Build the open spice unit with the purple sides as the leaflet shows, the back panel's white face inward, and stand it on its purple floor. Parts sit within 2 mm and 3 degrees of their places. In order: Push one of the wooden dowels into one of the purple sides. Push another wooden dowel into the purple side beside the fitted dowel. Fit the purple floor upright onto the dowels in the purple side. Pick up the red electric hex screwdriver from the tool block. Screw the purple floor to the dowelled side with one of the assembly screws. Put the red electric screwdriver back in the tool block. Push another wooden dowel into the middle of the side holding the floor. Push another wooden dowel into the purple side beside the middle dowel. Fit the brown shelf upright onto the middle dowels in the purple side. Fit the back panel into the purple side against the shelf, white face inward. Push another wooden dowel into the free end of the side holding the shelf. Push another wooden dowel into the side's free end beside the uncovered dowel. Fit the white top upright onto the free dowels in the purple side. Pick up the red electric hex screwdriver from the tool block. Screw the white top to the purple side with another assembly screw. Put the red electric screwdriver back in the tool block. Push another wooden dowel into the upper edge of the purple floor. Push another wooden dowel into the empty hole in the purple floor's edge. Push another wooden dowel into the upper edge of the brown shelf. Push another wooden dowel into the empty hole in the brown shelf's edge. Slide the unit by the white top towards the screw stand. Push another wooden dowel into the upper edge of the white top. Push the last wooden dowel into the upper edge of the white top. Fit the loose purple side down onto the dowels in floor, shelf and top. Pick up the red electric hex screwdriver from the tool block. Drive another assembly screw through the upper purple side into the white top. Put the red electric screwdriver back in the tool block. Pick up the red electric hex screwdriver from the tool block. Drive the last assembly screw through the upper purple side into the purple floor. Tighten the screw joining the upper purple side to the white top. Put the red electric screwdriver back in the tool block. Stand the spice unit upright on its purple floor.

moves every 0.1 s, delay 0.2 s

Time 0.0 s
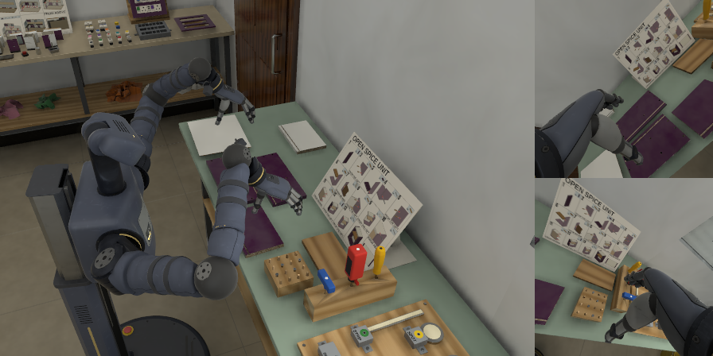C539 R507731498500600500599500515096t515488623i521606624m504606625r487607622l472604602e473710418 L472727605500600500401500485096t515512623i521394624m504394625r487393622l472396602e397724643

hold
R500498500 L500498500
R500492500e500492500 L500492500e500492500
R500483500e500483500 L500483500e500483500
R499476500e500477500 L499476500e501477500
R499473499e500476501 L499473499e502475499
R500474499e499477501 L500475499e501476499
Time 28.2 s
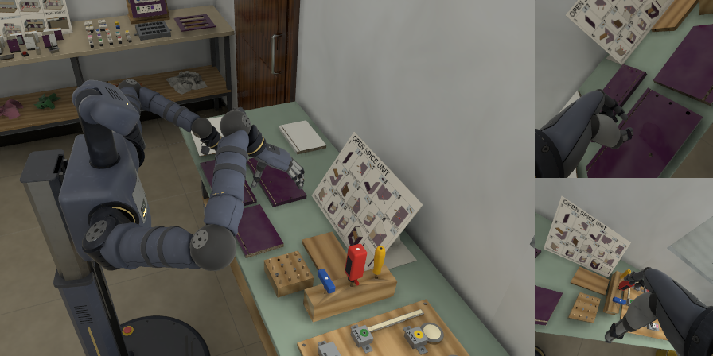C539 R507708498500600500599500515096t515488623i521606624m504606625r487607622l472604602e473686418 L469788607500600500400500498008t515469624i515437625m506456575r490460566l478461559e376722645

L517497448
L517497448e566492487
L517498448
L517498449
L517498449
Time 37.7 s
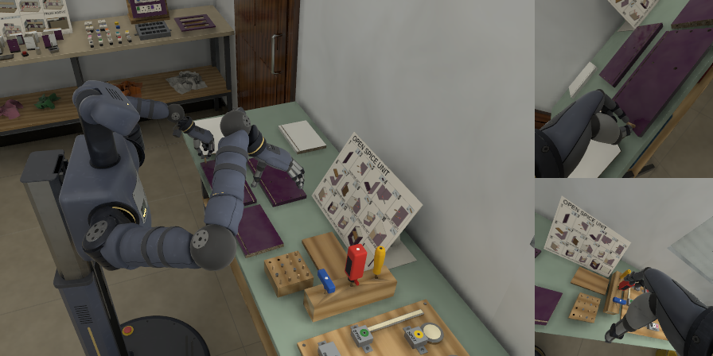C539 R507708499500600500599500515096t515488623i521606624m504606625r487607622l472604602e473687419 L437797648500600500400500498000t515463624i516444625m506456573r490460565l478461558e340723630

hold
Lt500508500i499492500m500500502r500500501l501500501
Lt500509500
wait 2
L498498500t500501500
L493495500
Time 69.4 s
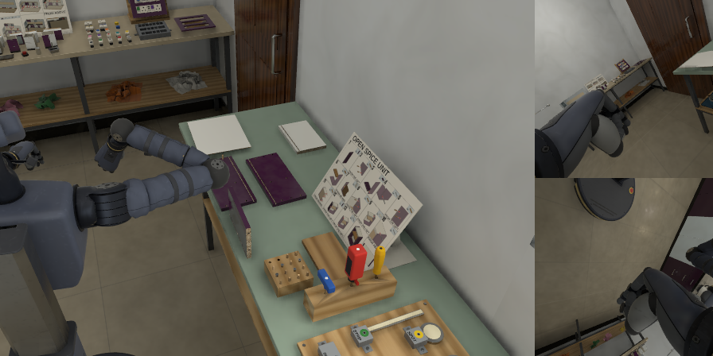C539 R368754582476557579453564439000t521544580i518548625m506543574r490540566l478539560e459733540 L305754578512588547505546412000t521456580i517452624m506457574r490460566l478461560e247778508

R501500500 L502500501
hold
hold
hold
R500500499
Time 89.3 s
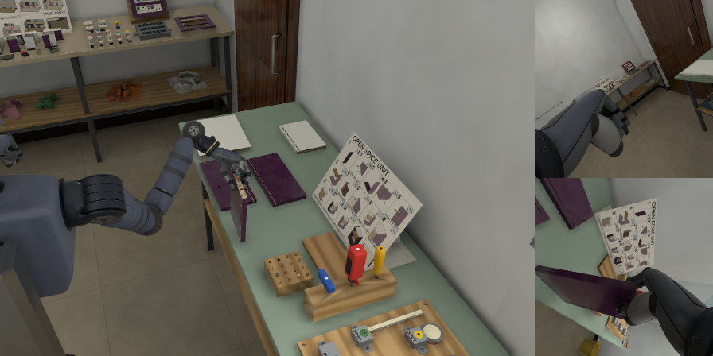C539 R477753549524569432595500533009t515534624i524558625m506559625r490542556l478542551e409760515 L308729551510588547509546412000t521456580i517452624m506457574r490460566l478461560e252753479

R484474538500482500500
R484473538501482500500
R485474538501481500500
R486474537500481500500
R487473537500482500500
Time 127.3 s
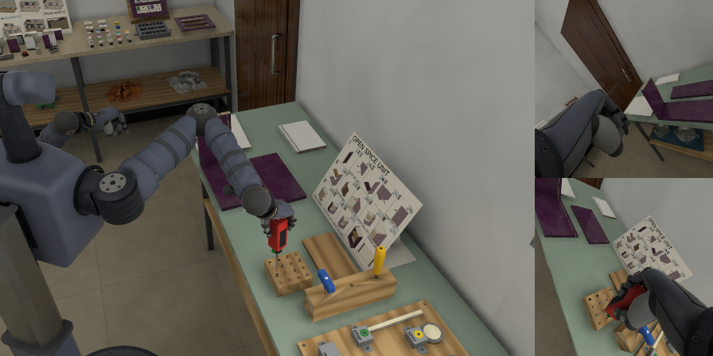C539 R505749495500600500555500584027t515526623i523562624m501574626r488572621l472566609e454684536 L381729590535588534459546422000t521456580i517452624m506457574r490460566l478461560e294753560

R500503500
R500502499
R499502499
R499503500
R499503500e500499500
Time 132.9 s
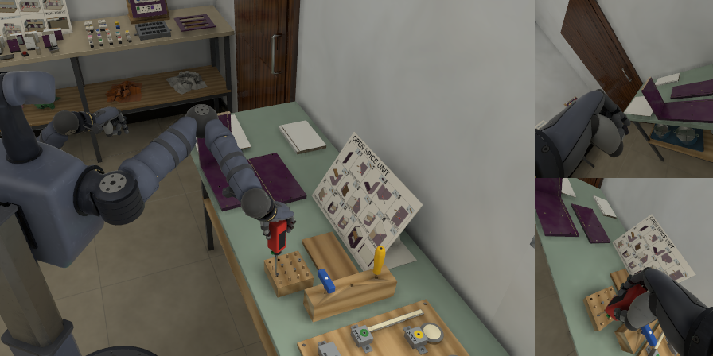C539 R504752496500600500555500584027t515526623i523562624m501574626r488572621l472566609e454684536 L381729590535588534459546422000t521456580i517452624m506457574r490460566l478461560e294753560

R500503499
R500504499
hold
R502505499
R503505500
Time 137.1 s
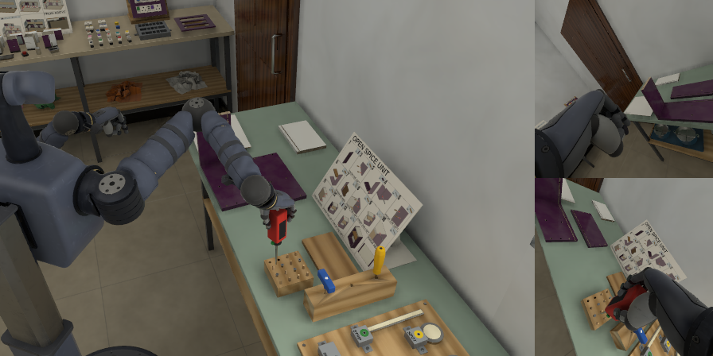C539 R505742495500600500555500584027t515526623i523562624m501574626r488572621l473567610e453680536 L380729590535588534459546422000t521456580i517452624m506457574r490460566l478461560e294753560

R499511500
Rl500498500
hold
hold
Ri497482493l501501500
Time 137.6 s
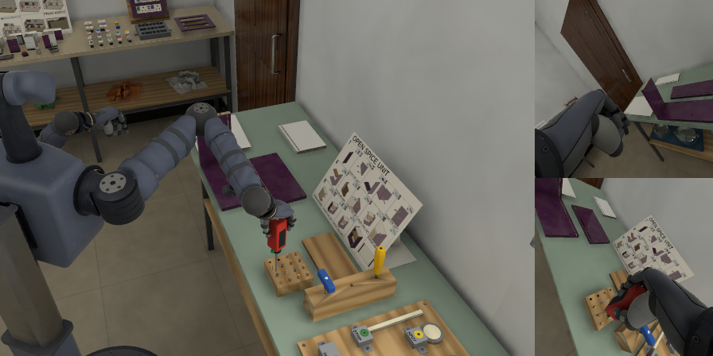C539 R504750495500600500555500584027t515526623i523562624m501574626r488572621l472565609e454683536 L381729590535588534459546422000t521456580i517452624m506457574r490460566l478461560e294753560

hold
R500498500
Rt503543479l500499500
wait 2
R501500499
R502501498
R501502498
R500501498
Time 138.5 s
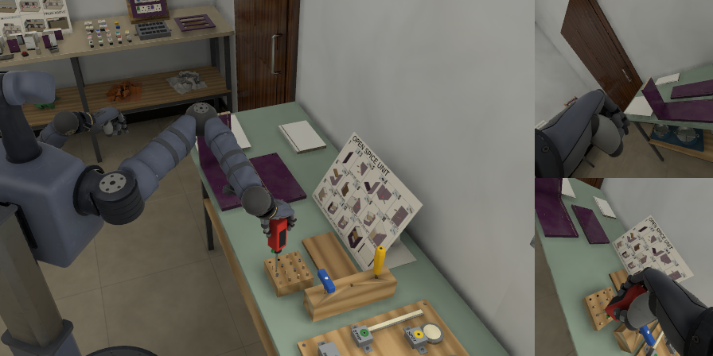C539 R505750495500600500555500584027t516526623i523562624m501574626r488572621l472565609e454683536 L380729590535588534459546422000t521456580i517452624m506457574r490460566l478461560e294753560

R499501499
R499501500
hold
R500500500
R500501500
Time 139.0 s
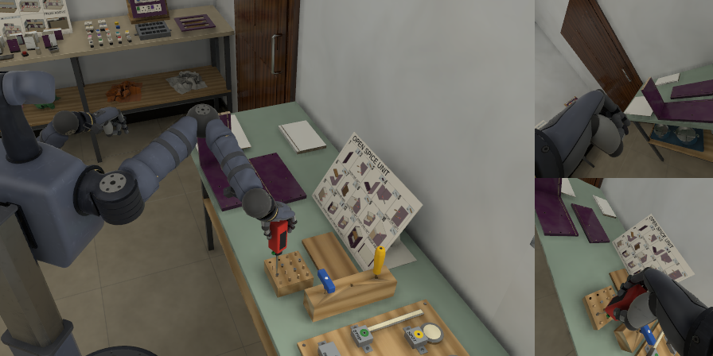C539 R505751495500600500555500584027t516526623i523562624m501574626r488572621l472565609e455684535 L380729590535588534459546422000t521456580i517452624m506457574r490460566l478461560e294753560

R499502500
R499502500
R499503499
R500503499
R500504500
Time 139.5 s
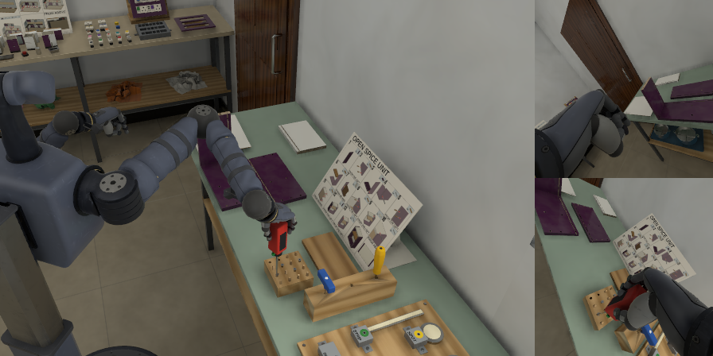C539 R505752495500600500555500584027t516526623i523562624m501574626r488572621l472565609e455685535 L381729590535588534459546422000t521456580i517452624m506457574r490460566l478461560e294753560

R501504500
R502504500500500500500
R503504500
R503504500
R502504499
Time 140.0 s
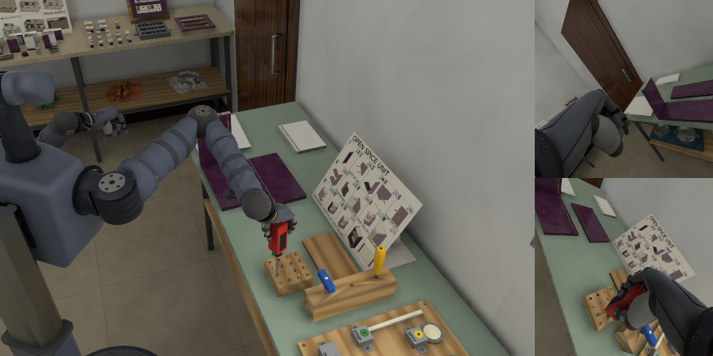C539 R505753495500600501555499584027t516526623i523562624m501574626r488572621l472565609e455685535 L380729590535588534459546422000t521456580i517452624m506457574r490460566l478461560e294753560

R500504499
R498504499
R497504499
R497504499
R498504499
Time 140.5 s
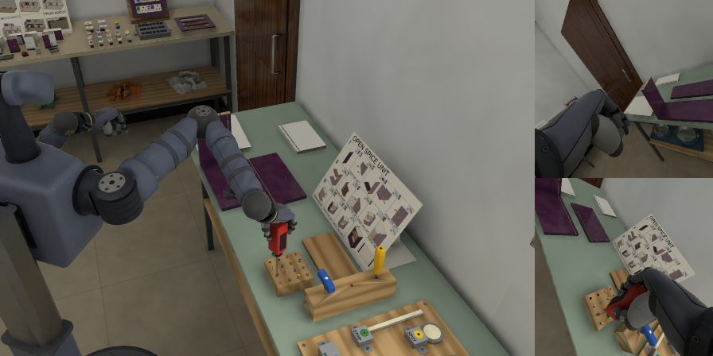C539 R505753495500600501555499584027t516526623i523562624m501574626r488572621l472565609e456685535 L380729589535588534459546422000t521456580i517452624m506457574r490460566l478461560e294753560

hold
R502504500
R503505500
R503505500
R502501500
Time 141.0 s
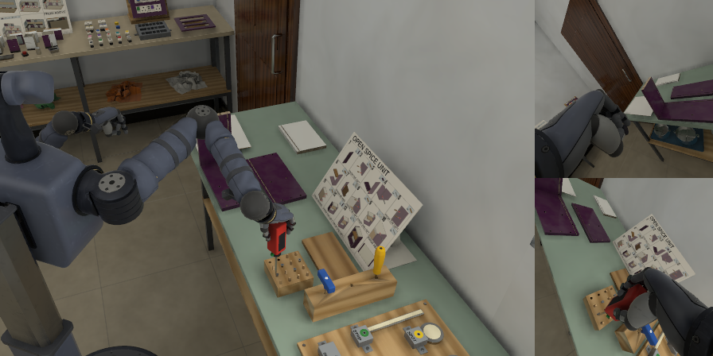C539 R505753495500600501555499584027t516526623i523562624m501574626r488572621l472565609e455685536 L380729589535588534459546422000t521456580i517452624m506457574r490460566l478461560e294753560

R501496499
R501490499
R500484500
R498480500
R498478500e497487499
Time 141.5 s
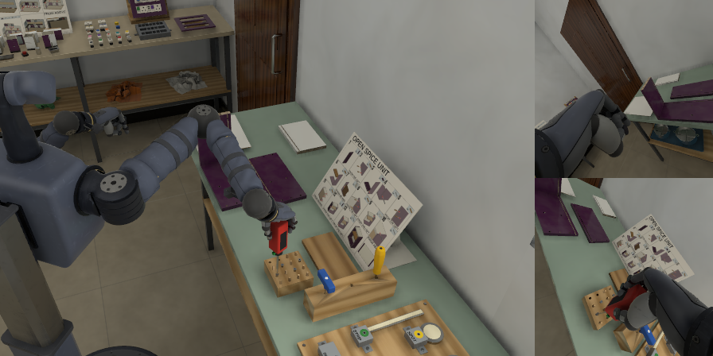C539 R506750495500600500555500584027t516526623i523562624m501574626r488572621l472565609e455684535 L381729590534588534459546422000t521456580i517452624m506457574r490460566l478461560e294753560

R499479500e497485498
R501480500e496488500
R501480500
R500481500
R499487500
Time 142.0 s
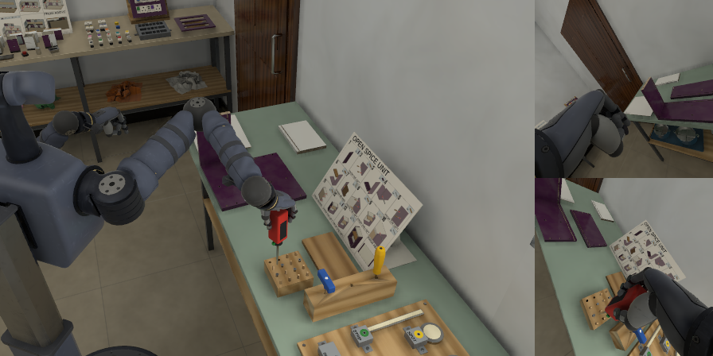C539 R505740495500600500555500584027t516526623i523562624m501574626r488572621l472565609e453678535 L381729590534588534459546422000t521456580i517452624m506457574r490460566l478461560e294753560

hold
hold
hold
hold
hold
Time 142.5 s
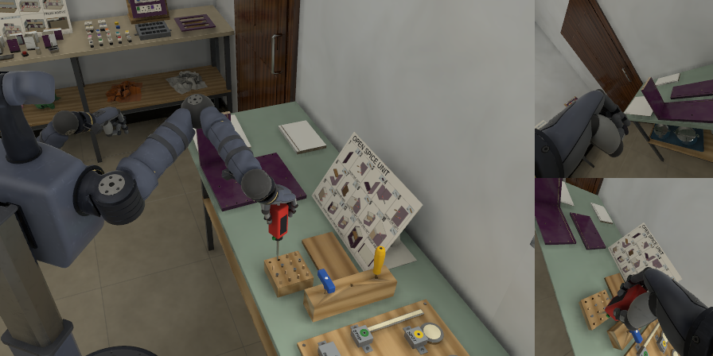C539 R505736495500600500555500584027t516526623i523562624m501574626r488572621l472565609e452676535 L380729590535588534459546422000t521456580i517452624m506457574r490460566l478461560e295753560

R499499499
R499500499
Rt502543480r501489497
hold
hold
R499507500
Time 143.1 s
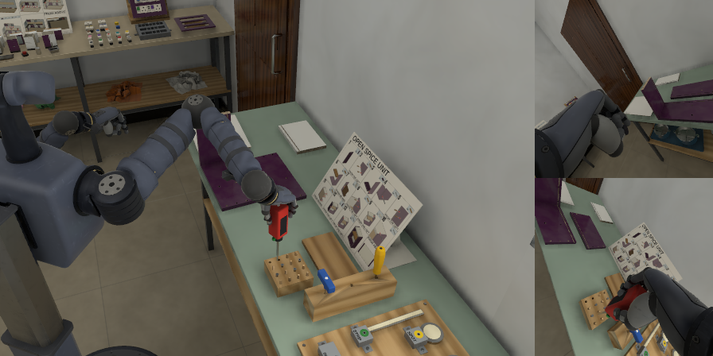C539 R505736495500600500555500584027t516526623i523562624m501574626r488572621l472565609e453676535 L380729590535588534459546422000t521456580i517452624m506457574r490460566l478461560e295753560

R499515500
R500520500
R500520501
R500519501
R499517500499500500500
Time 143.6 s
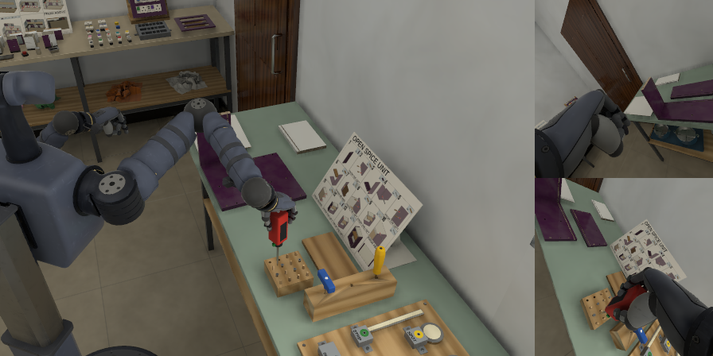C539 R505743495500600500555500584027t515525624i523562624m501574626r487571621l472565609e454679535 L380729590535588534459546422000t521456580i517452624m506457574r490460566l478461560e295753560

R499510499
R499503500
hold
hold
hold
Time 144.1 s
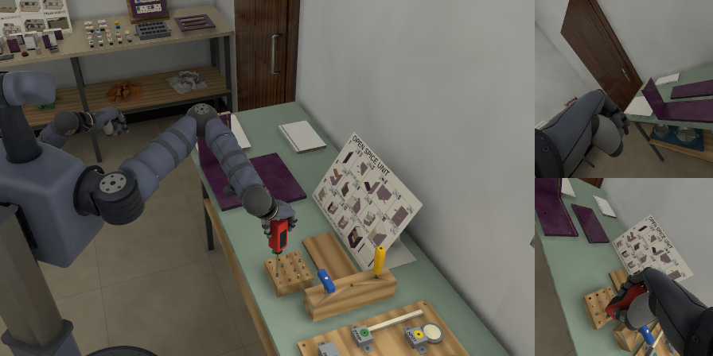C539 R505750495500600500555500584027t515525624i523562624m501574626r487571621l472565609e455684536 L381729590535588534459546422000t521456580i517452624m506457574r490460566l478461560e295753560

Rl499500500
hold
R499498500t502544479l501501500
hold
hold
R500498500l500499500
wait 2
R499500500
R499502501
R500503501l500501500
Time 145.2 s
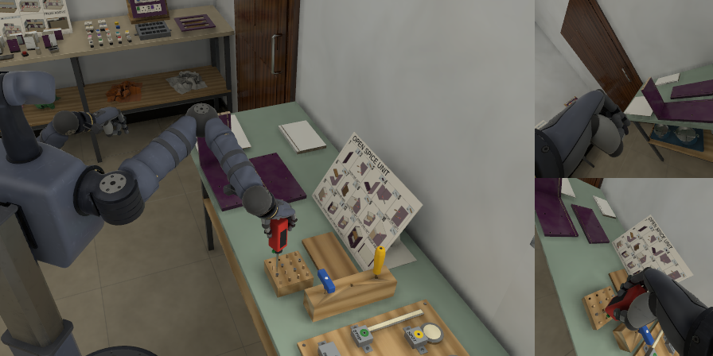C539 R505749495500600500555500584027t515525624i523562624m501574626r487571621l472565609e454683536 L381729590535588534459546422000t521456580i517452624m506457574r490460566l478461560e295753560

R500502501
R500501500
R499502499
R499502499
R499502500l501499500
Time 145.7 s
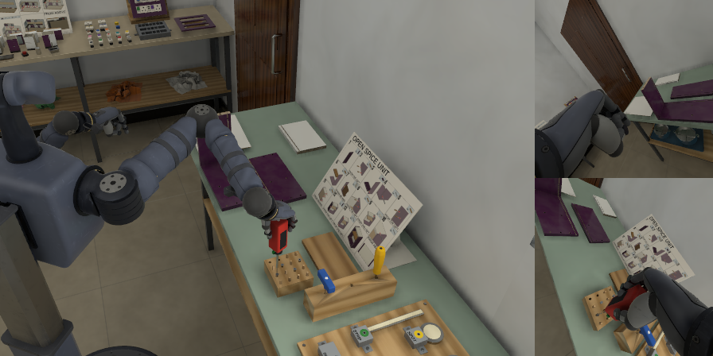C539 R505751495500600500555500584027t515526624i523562624m501574626r487571621l472566609e454684536 L381729590535588534459546422000t521456580i517452624m506457574r490460566l478461560e295753560

R500502500
R500503500
R500503500e501497499
R499504499e502499498
R501504499
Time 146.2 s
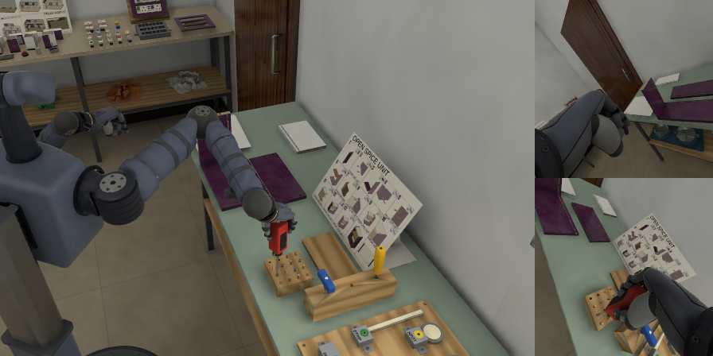C539 R505752495500600500555500584027t515526624i523562624m501574626r487571621l472565609e455685536 L380729590535588534459546422000t521456580i517452624m506457574r490460566l478461560e295753560

R502504500
R504503501
hold
hold
R499502499
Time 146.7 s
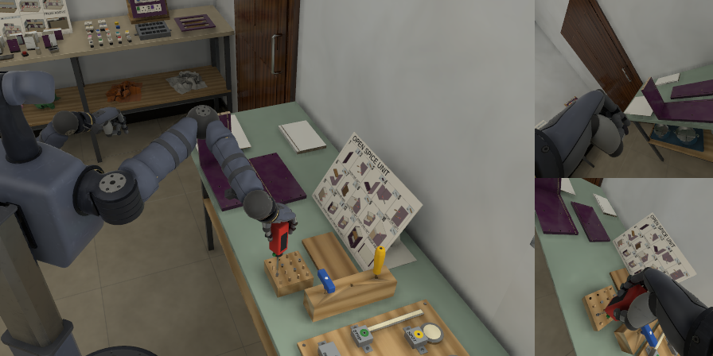C539 R506753496500600500555500584027t515525624i523562624m501574626r487571621l472565609e455685536 L380729590535588534459546422000t521456580i517452624m506457574r490460566l478461560e294753560

R498502499
R497502499
R497502500
R497502500
R499502500t503544479l499500500
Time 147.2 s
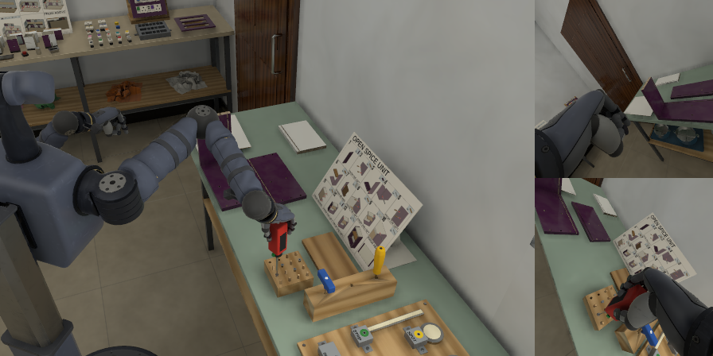C539 R505753495500600500555500584027t515525624i523562624m501574626r487571621l472565609e455685536 L380729590535588534459546422000t521456580i517452624m506457574r490460566l478461560e294753560

R501502500
R502502500
R502502499l501501500
R501498499
R501493500
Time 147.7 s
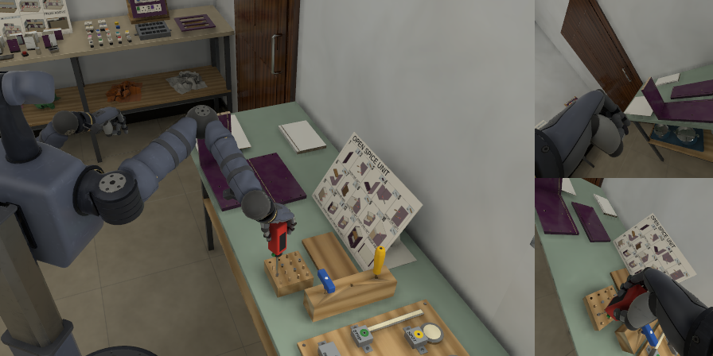C539 R505753495500600500555500584027t515525624i523562624m501574626r487571621l471565609e455685536 L380729590535588534459546422000t521456580i517452624m506457574r490460566l478461560e294753560

R501487500l500499500
R500483500
R498481500
R498479500
R499479500
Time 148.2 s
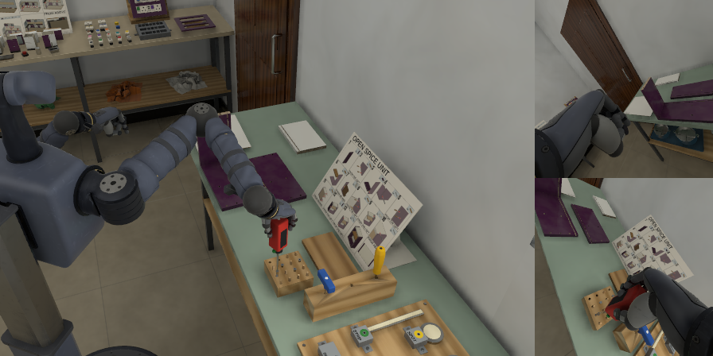C539 R505748495500600500555500584027t515525624i523562624m501574626r487571621l472565609e454683536 L381729590534588534459546422000t521456580i517452624m506457574r490460566l478461560e294753560

R500479500
R500479500
R500481499
R500488500e499491498
R499495500
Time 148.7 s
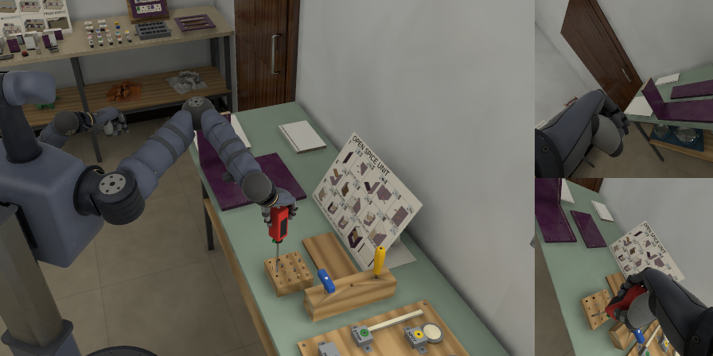C539 R505738495500600500555500584027t515525624i523562624m501574626r487571621l472565609e452678536 L381729590535588534459546422000t521456580i517452624m506457574r490460566l478461560e294753560

hold
hold
hold
R509482496
R519465493
R525459490
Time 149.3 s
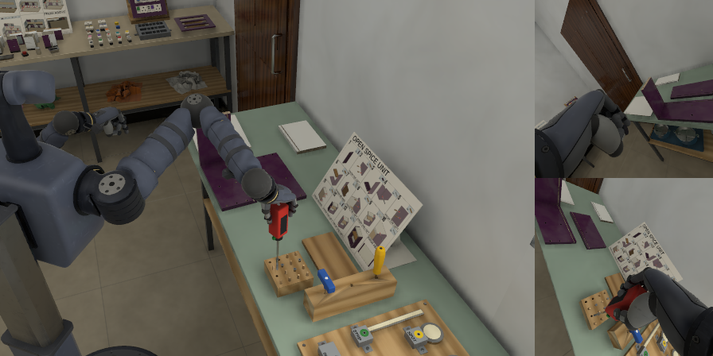C539 R505736495500600500555500584027t515525624i523562624m501574626r487571621l472565609e452676536 L381729590534588534459546422000t521456580i517452624m506457574r490460566l478461560e294753560

R527463489e513474480
R531469488e514470476
R536475488e519479474
R540482486e524491473
R542488485e526497472
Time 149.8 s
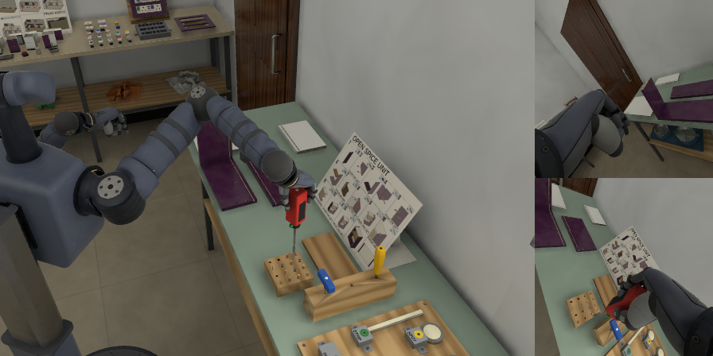C539 R519718491499600500555501584027t515525624i523562624m501574626r487571621l472565609e459664527 L381729590535588534459546422000t521456580i517452624m506457574r490460566l478461560e294753560

R543491485
R540492486
R524494491
R507496497
hold
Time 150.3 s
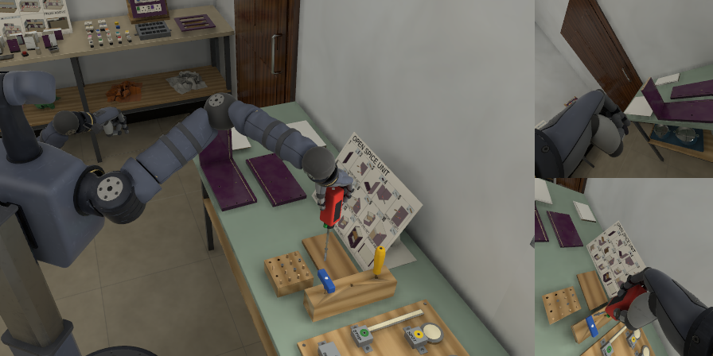C539 R541712483499600499555501584027t515525624i523562624m501574626r487571621l472565609e473663511 L381729589535588534459546422000t521456580i517452624m506457574r490460566l478461560e294753560

hold
hold
hold
R500500499
R500500499
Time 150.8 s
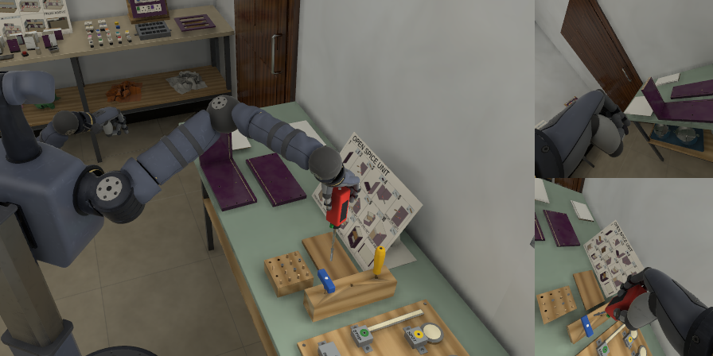C539 R543711483500600500555500584027t515525624i523562624m501574626r487571621l472565609e474663510 L380729590535588534459546422000t521456580i517452624m506457574r490460566l478461560e294753560

hold
hold
hold
hold
R499496500 L499498500
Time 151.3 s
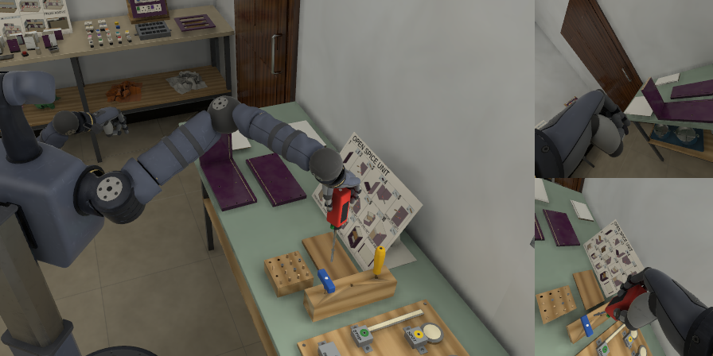C539 R543711482500600500555500584027t515525624i523562624m501574626r487571621l472565609e474663510 L380729590535588534459546422000t521456580i517452624m506457574r490460566l478461560e294753560

R499489500e500490499 L499491500e500492500
R499481500e500481499 L499482500e501483500
R499475500e500477499 L499476500e502477501
R499473499e500477499 L499474499e503477503
R499475500e500478499 L499477499e501478501
R499478500e500479500 L499480500e500479499
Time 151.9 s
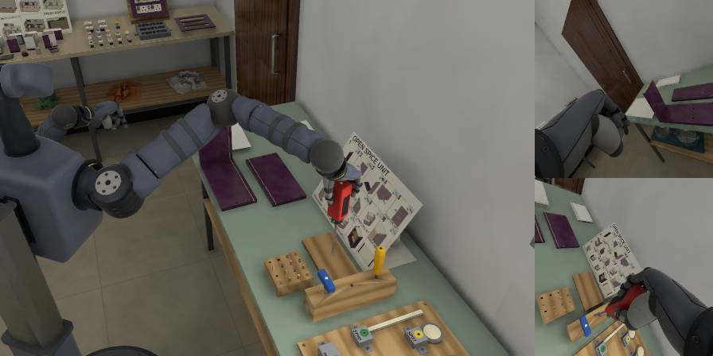C539 R543704482500600500555500584027t515525624i523562624m501574626r487571621l472565609e474656509 L381722590535588534459546422000t521456580i517452624m506457574r490460566l478461560e295747560

R499482500e501481500 L499484500e497481497
R499489500e501486500 L499491500e496487496
hold
hold
hold
